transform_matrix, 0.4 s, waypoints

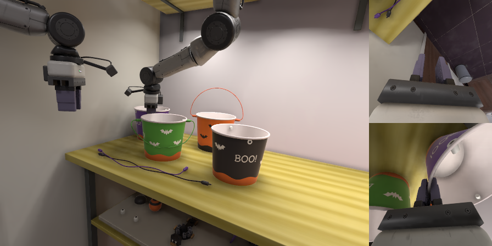R 443 -59 125, 21 0 -98, 98 -3 21, 6. L 117 139 202, 0 1 -100, -100 -6 0, 27. Base. Camera -407 -73 275, 97 -15 -21, -15 -99 6
right matrix: 0.028 0.977 0.209 0.443 1.000 -0.028 -0.004 -0.059 0.002 0.209 -0.978 0.125; gripper: 0.006
left matrix: 0.064 -0.998 0.001 0.117 -0.998 -0.064 0.008 0.139 -0.008 -0.001 -1.000 0.202; gripper: 0.027
base: 0.000 0.000 0.000

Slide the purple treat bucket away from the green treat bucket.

right matrix: 0.034 0.976 0.214 0.443 0.999 -0.033 -0.011 -0.059 -0.004 0.214 -0.977 0.126; gripper: 0.026
left matrix: 0.074 -0.997 0.000 0.117 -0.997 -0.074 0.002 0.139 -0.002 0.000 -1.000 0.202
